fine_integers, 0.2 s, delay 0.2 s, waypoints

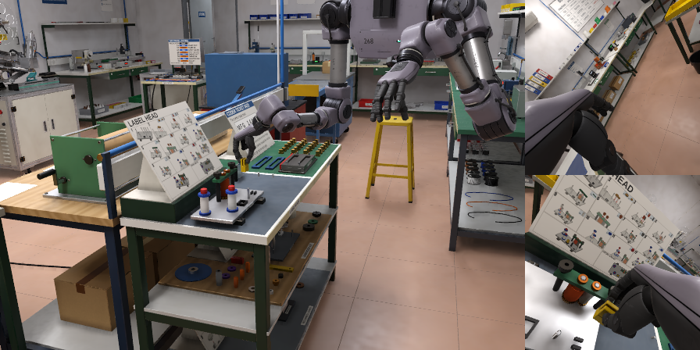R 364 -384 958, 0 -4 -100, 25 -97 4, 13, tips 15 32 124, 22 60 126, 5 60 125, -12 43 55, -28 40 51. L 438 231 1196, 13 16 -98, -99 11 -12, 96, tips 15 12 123, 26 -105 124, 5 -106 125, -16 -106 122, -40 -102 103. Base. Camera 1514 829 1424, -68 -67 -30, -69 72 -2
36388,-38385,95783,30793,3861,-85,1257,1492,3234,12386,2160,6011,12558,500,5971,12493,-1177,4273,5537,-2768,3983,5081,43804,23062,119555,-19691,21706,458,9600,1503,1198,12309,2592,-10543,12444,500,-10619,12530,-1612,-10635,12168,-3972,-10202,10318,0,0,0

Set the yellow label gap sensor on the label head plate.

42871,-32143,92783,30539,5326,69,21,1772,5221,11659,2058,4891,12163,500,4970,12063,-1155,4194,5592,-2724,3900,5141,43746,23033,119583,-19789,21782,321,9600,1500,1196,12309,2592,-10542,12444,500,-10618,12530,-1612,-10635,12168,-3972,-10202,10318,32,40,-1
